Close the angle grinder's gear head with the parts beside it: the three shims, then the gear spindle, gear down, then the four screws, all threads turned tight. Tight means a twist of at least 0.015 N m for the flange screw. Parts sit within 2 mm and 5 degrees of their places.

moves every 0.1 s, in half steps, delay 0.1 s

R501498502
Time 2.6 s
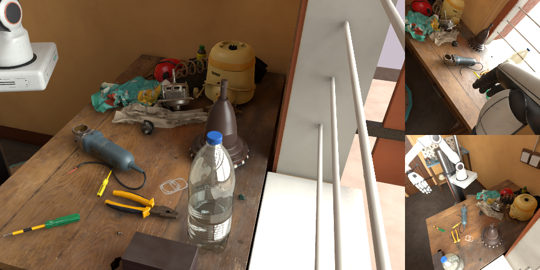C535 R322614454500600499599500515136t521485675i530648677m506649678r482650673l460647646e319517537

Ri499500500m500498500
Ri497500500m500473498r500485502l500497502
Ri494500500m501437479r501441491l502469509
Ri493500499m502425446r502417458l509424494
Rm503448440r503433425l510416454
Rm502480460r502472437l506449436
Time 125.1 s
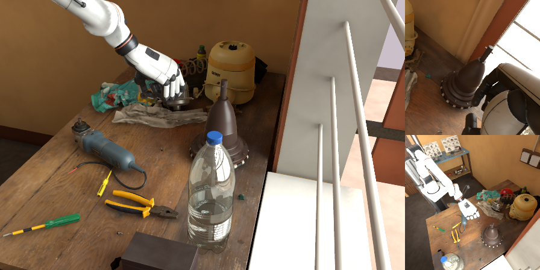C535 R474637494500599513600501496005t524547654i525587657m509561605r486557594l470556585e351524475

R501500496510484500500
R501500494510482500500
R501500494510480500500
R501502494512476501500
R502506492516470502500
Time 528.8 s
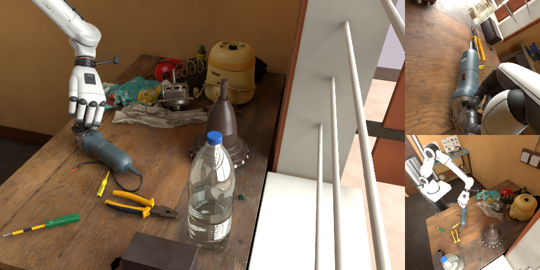C535 R412672507474596487545500411000t524556655i526578657m509562605r486557593l470556584e352532504

R499498496500534500500t500501499i500499499
R499498494500562498500t501503497i501497497m500500498r500500498l500500499
R499500496500576500500t501505496i501495496m500500495r500500496l501500496
R499498496500580500500r500500496l501501496
R499498496500582500500t501506497i501494497m500500495r499500496l501501496
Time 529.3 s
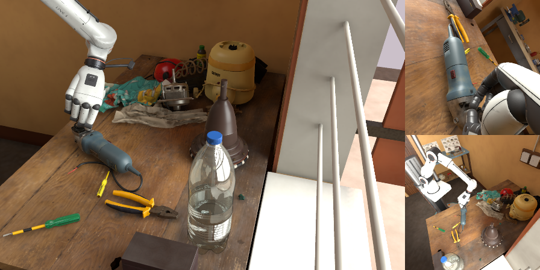C535 R411672507472596501493499400000t524556655i526577657m509562601r486557590l470556581e361539503

R497498493502578500500m500500496r499500496l501501496
R499498496501548502500m500500496r500501496
R499498498501518502500m500500496r500501496l500501497
Rm500500496r500501496l500501497
R499498498t500505497i500496498m500500496r500501496l500501497
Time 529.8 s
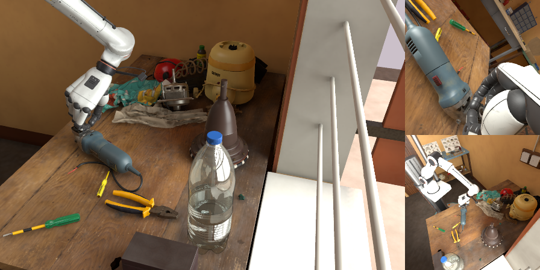C535 R411672507474596512456499410000t525556655i526577657m509562594r486558584l470558576e366543499

Rt500504498i500497498
R499498498500498500500t500501499i500499499m500500501r500500501l500500501
R499498498500492500500t500499500i500501500m500500503r500499502
R500498500500468498500
R500498502500440498500t500498500i500502500m500500501r500500501
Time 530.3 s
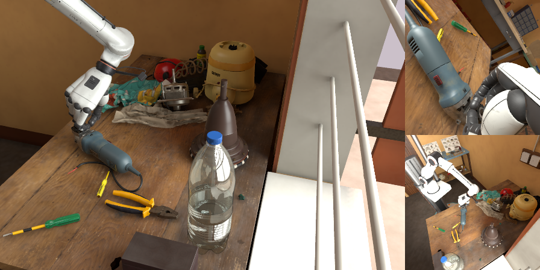C535 R412672507473596510467500406000t524555655i526578657m509562594r486558583l469558575e365542500

R500498502500424500500i500502500m500500502r500500502l500499502
R500498502500420500500m500501505r500499503l501497504
R499498504500420500500m500501505l501498504
R497498503500424498500m499502505r500500503l501498504
R498498501500450498500m499500503r500500503l500500502
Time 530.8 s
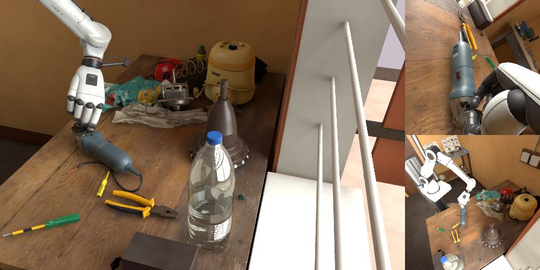C535 R412672507472596489538501407000t524553655i526580657m509563600r487557587l470555580e353533504

Rm500500503r500500503l500500503
Rm500500503r499500503
Rm500500503r499500503l501500503
Rt500502500i500498500m500499503r500500503
Rt500505500i500495500
R497498497500506500500i500495500
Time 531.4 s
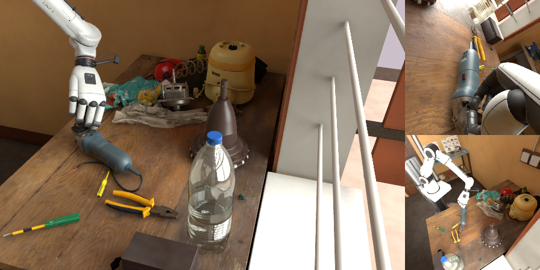C535 R412672507474596487545500411000t524554655i526579657m509562605r486557593l470555584e352532504

R499498496498532500500t500504500i500495500
R499500496498562500500t500501498i500498498m500500499l500500499
R499500496500576500500t501504497i501496497m500500496r500501497l500501497
R497500493502580500500t501505496i501494496m500499495r500500496l501500496
R497498493502580500500i501495497m500500495r500500496l501501496
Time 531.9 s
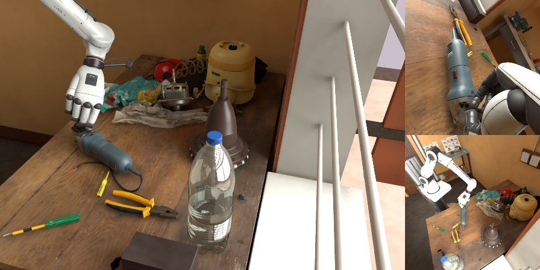C535 R412672507472596499499499400000t524556655i526577657m509562603r486557591l470556583e361539503

R497498495500576500500t501506497i501494497m500500495r500500496l501501496
R499498498502550500500m500500496r499500496l501501496
Rm500500496r499501496l500501497
Rm500500496r500501496l500501497
Rm500500496r500501496l500501497
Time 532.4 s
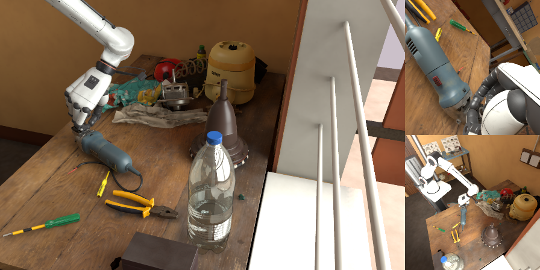C535 R412672507474596513456500410000t524556655i526577657m509562595r486557585l470557577e366543499

Rt501505497i501495497m500500497
R499498498500498500500t500502499i500498499m500500501r500500501l500500501
R499498498500494500500t500499500i500501500m500500503
R500498500500468500500r500500502
R500500502500438500500t500497500i500502500
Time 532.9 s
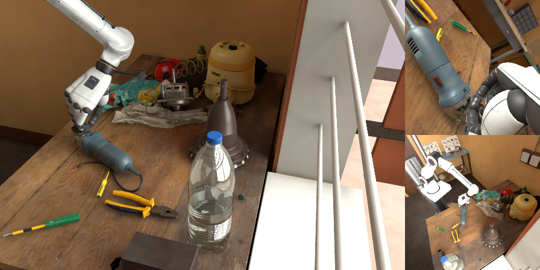C535 R412672507473596511461500408000t524555655i526578657m510561594r486558584l469558576e365542500

R497498503500424500500t500498500i500503500m500500502r500500502l500499502
R498498501500420500500t500499500i500502500m500500503r500499503l501498504
R500498502498420500500m500500503l501498505
R498498501499424498500m499500503r500500503l501499505
R498496501500452498500m499500503r500500503l500500503
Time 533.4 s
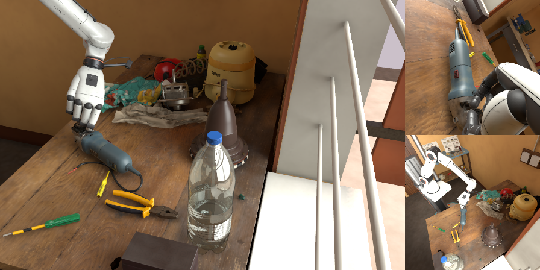C535 R412672507472595490532500405000t524553655i526581657m510561598r486557587l470556581e353533504

R498498500500482498500m500500503r500500503l500500503
Rm500500503r500500503
Rm500500503r499500503
Rt500502500i500497500m500501504r499500503
R497498497500502500500t500505500i500494500
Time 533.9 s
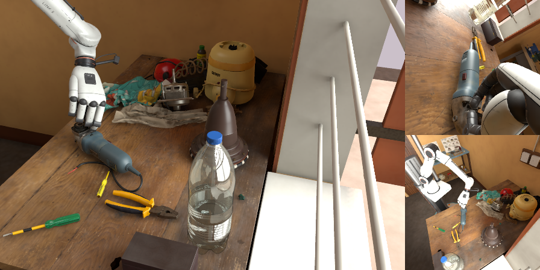C535 R412672507474596486546500411000t524553655i526581657m509561603r486557592l470556584e352532504

R499498498500508500500
R499498496500534500500t500504500i500499499
R499498496500562500500t501501499i501497498r500501499
R499500496500574500500t501503497i501495497m500500497r500501497l501500497
R499500494500578500500t501505496i501493496m500499495r500500496l501501496
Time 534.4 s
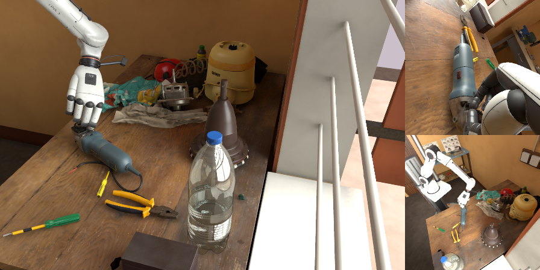C535 R411672507472596495514500401000t524556655i526577657m509562605r486557593l470556584e359537504

R497498493500580500500r500500496
R497498495502578500500t501507497i501494497m500500495r500500496l501501496
R499498498502548500500m500500495r500501496
Rm500500496r500501496l500501497
Rm500500496r500501496l500501497
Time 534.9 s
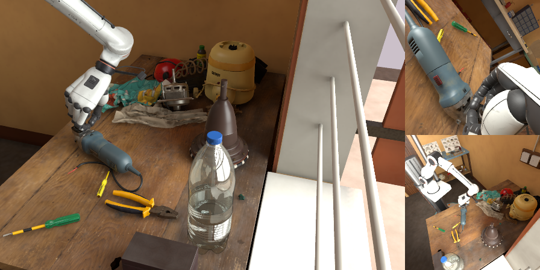C535 R412672507474596512457500410000t524556655i526577657m510561597r486558586l470557578e366543499

Rt500506497i501495497m500500496r500501496l500501497
Rt500504498i500496498
Rt500501499i500499499m500500501r500500501l500500501
R498500500500494500500t500499500i500501500m500500503r500499503
R498500500500468500500
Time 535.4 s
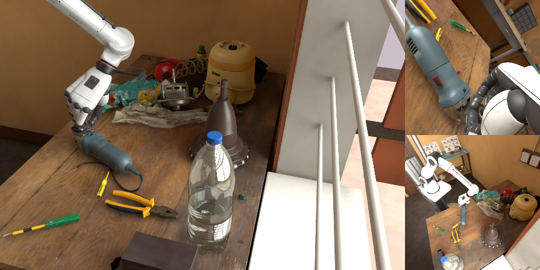C535 R412672507474596512457500410000t524555655i526577657m510561594r486558584l469558576e366543500

R500498500500438500500t500498500i500502500r500500501
R500496502500424500500t500498500i499503500m500500502r500500501l501499502
R499498504500420500500i500502500m500500503r500500503l501498503
R498498501500422500500m499501505l501498504
R498498501500424498500m499502505r500500503l501498504
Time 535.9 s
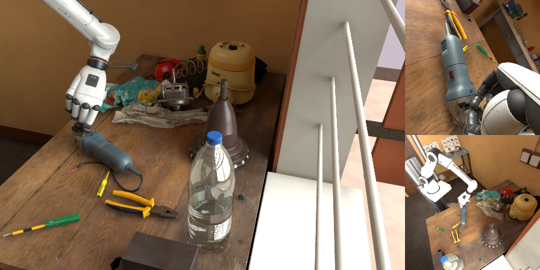C535 R412672507471595495517500401000t524553655i526580657m510561598r486557587l470556579e356536504

R498496501500448498500m500500503r500500503l500499503
Rm500500503r500500503l500500503
Rm500500503r500500503
Rm500500503r500500503l500500502
Rt500503500i500497500m500500502
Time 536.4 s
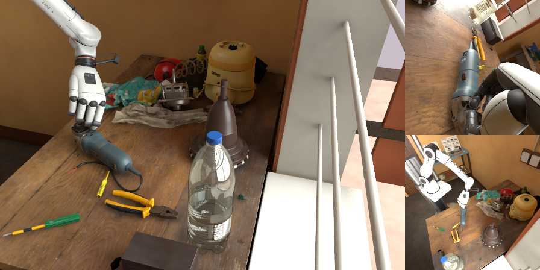C535 R412672507474596487545500411000t524553655i526580657m509562604r486557593l470555584e352532504

Rt500505500i500494500
R499500498500506500500t500505500
R499500496500534500500t500500499i500499499
R497500495500562498500t501502498i501497497m500500499r500500499l501500499
R499500496500576500500t501504497i501495496m500500496r500500496l501501496
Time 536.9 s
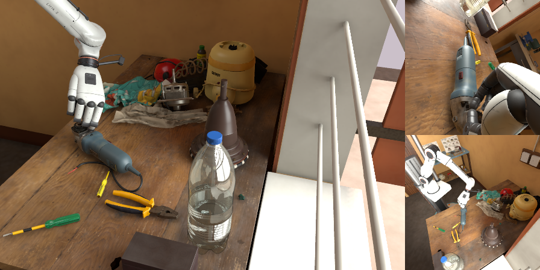C535 R411672507472596494522500402000t524556655i526577657m509562605r486557593l470555584e356535504

R499498496500578500500t501506497i501494497m500500495
R499498496500578500500m500500495r500500496l501501496
R497498493502578500500m500500496r499500496l501501496
R497498495501550502500m500500496r499500496
R499498498501516502500m500500496r500501496l500501497
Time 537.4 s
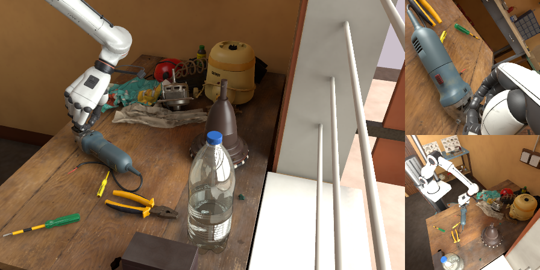C535 R411672507474596512457499410000t525556655i526577657m509562597r486557586l470557578e366543499

Rm500500496r500501496l500501497
Rt500505497i501495497m500500496r500501496l500501497
Rt500503498i500497498
Rt500501499i500499499m500500501r500500501l500500501
R499500498500494500500t500499500i500501500m500500503r500500502
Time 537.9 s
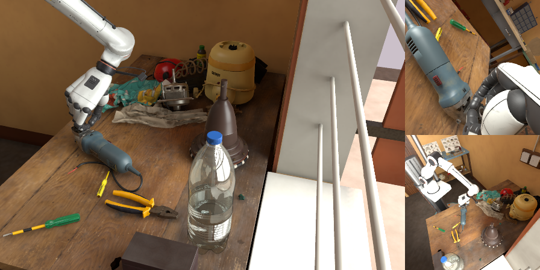C535 R411672507474596512457500410000t525556654i526577657m510562592r486558582l469558575e366543499

R498498500500466500500r500500502
R500498500500438500500t500498500i500502500m500500501
R500498502500424500500i499503500m500500501r500500502l501499501
R500498502500420498500i500502500m500499504r500499503l500499502
R497498503500420498500m500498505l500499502
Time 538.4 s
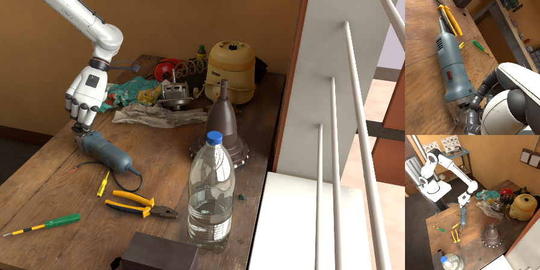C535 R412672507471596498509500400000t524554654i526581657m510562596r486557586l469557577e359537504

R497498503500422498500m499498505r500500503l500499502
R498498501500450498500m499500503r500500503l500500502
R498498500499482498500m500500503r500500503l500500502
Rm500501503r500500503l500500502
R499498498500500500500m500501503r500500503l501500502
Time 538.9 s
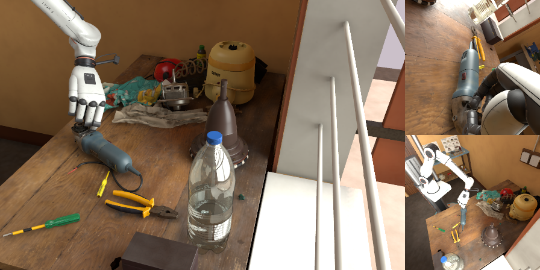C535 R412672507474596486545500411000t524554654i526581657m509560603r486557590l469557580e352532504

Rr500500503l501500502
Rm500501502l500500502
Rt500502500i500497499l500499503
R498498500500502500500t500504500i500494499
R499498498500506500500i500495500
R499500496500532498500t500504500i500499500
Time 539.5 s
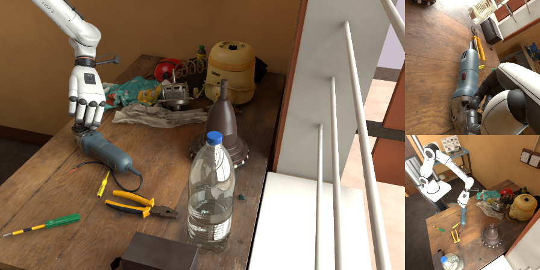C535 R412672507474596487544500410000t524556654i526578657m509561605r486557593l469556584e352532504

R499500496500562498500t500500499i500498499
R499500496500576500500t501502498i501496497m500500498r499500498l501500498
R499500494500580502500t501504497i501494496m500499495r500500496l501501496
R497498493500580502500t501506497r500500496
R497498495502576500500m500500495r500500496l501501496
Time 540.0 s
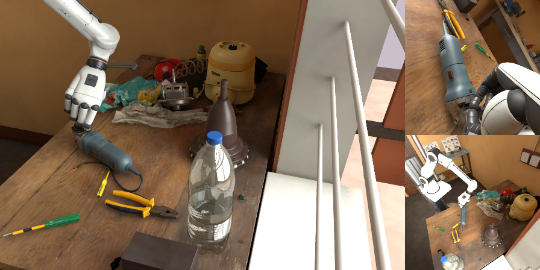C535 R411672507472596504484499401000t524555654i526577657m509561602r486557590l470556582e363541502

R499498496502550500500i501495497m500500495r500500496l501501497
Rm500500496r500501496l501501497
Rm500500496r500501496l500501497
Rt501505498i501495498m500500496r500501496l500501497
R499498498t501504498i501496498
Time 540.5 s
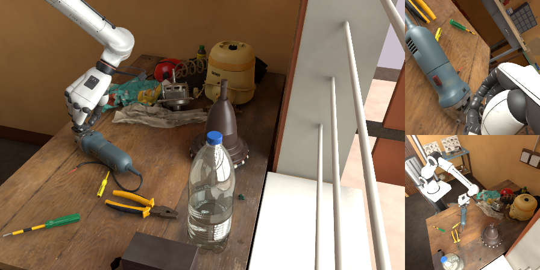C535 R411672507474596512456500410000t524556654i526577657m510561595r486558584l470558576e366543499

Rt500501499i500499499m500500501r500500501l500500501
R499500498500494500500t500499500i500501500m500500503r500500503
R500500498500468500500i500502500
R500498500500438500500t500498500r500500501
R497498503500424500500i499502500m500500501l501499501
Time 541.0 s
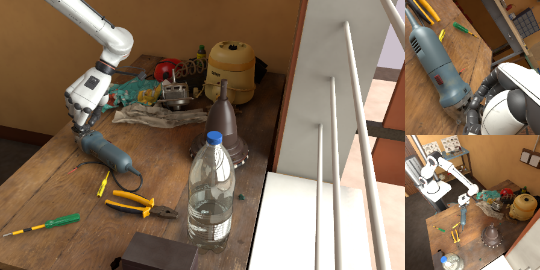C535 R412672507472596508473500404000t524554654i526579657m510561596r487558585l469558577e363541502

R497498503500420500500m500500503r500499503l501499503
R500498502500418500500i500501500m499500506l501498504
R498496501500424498500m499501507r499500503l500498504
R496498501500450498500r499500503l500498504
R498498501m500501503r500500503l500500503
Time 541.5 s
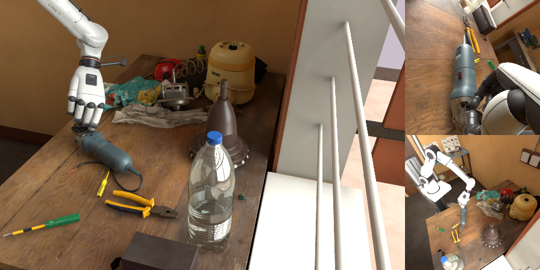C535 R411672507473596488543500410000t524553654i526581657m509561602r486557589l470556581e352532504

Rr500500503
R499498498r500500503
Rt500502501i500497500m500500501l500500501
Rt500504500i500495500
R499498498500506500500t500505500i500495500m500500501
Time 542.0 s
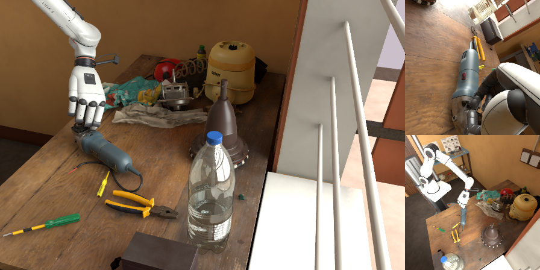C535 R412672507474596487545500411000t524554655i526579657m509561605r486557594l470556584e352532504

R499498496500534500500t500504500i500495500
R499500496500562500500t500501499i500498498r500500499
R499500496500576500500t501503497i501496496m500501497r500501497l501500497
R497500495500580500500t501505496i501494495m500500495r500500496l501501496
R497500493500582500500i501494497r500500496
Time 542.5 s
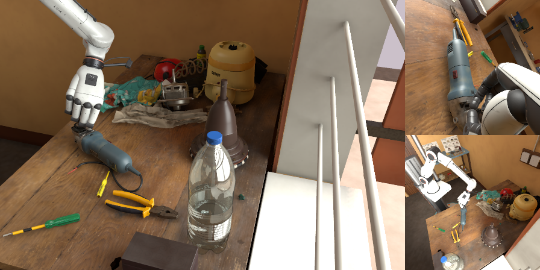C535 R411672507472596499500499400000t524556655i526577657m509562603r486557592l470556583e361539503

R497498495502576500500t501506497m500500495r500500496l501501496
R499498496502550500500m500500496r500500496
Rm500500496r500501496l500501497
Rm500500496r500501496l500501497
hold
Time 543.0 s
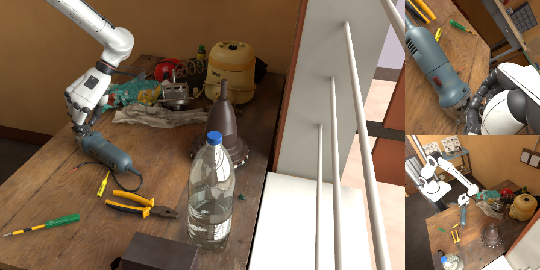C535 R411672507474596512456500410000t524555655i526577657m509562596r486558585l470558577e366543499

Rt501505498i501496498m500500497r500500497l500500498
Rt500502499i500498499m500500501r499500500l500500501
R499500498500494500500t500499500i500501500m500500502r500500502
R500500500500468500500
R500498500500438500500t500498500i499502500
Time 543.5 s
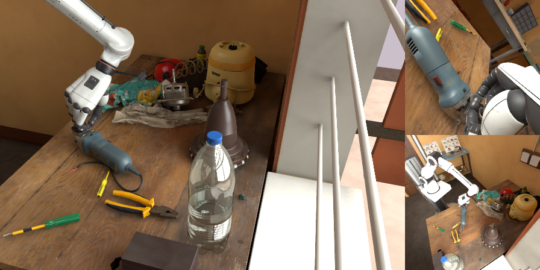C535 R412672507473596511461500408000t524555655i526577657m510562595r486558585l469558577e365542500

R498498501500424500500i499503500m500500502r500500502l501499502
R497498503500420500500i500502500m500499504r500500503l501498504
R497498503500418500500m500498505r499500506l501498504
R497496503500424498500m499499505r499500506l500498504
R498498501500450498500r500500503l500500503
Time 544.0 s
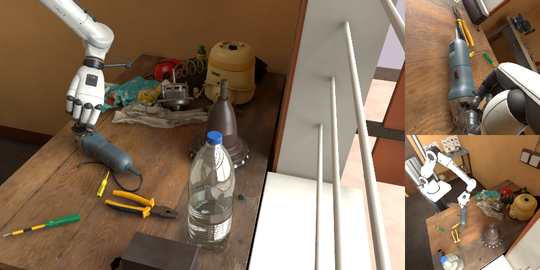C535 R412672507472596491531500405000t524553655i526580657m510560600r486557590l470556581e353533504

Rm500500503r500500502l500500502
Rm500501503r500500502l500500502
hold
Rt500502500i500497500m500502502
Rt500505500i500495500
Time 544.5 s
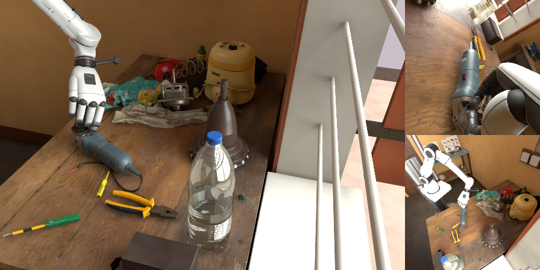C535 R412672507474596487545500411000t524554655i526580657m509561604r486557594l469555585e352532504

R499498498500506500500i500495500
R499498496500532500500t500504500i500496500
R499498496500562500500t501501499i501497498r500500499
R499500496500578500500t501503497i501495496m500500497r500500497l501501497
R499500496500580500500t501505496i501493495m500499495r500500496l501501496
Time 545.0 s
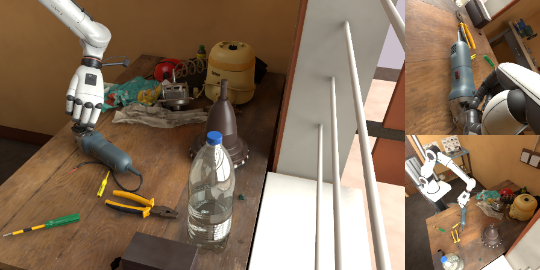C535 R412672507472596498507500400000t524555655i526577657m509562604r486557593l470555584e359537504

R497498495500580500500i501494496m500500495r500500496
R497498495501576502500t500507497m500500495r500500496l501501496
R497498495501550502500i501494497m500500496r500500496
R499498498m500500496r500501496l501501497
Rt501507497m500500496r500501496l500501497
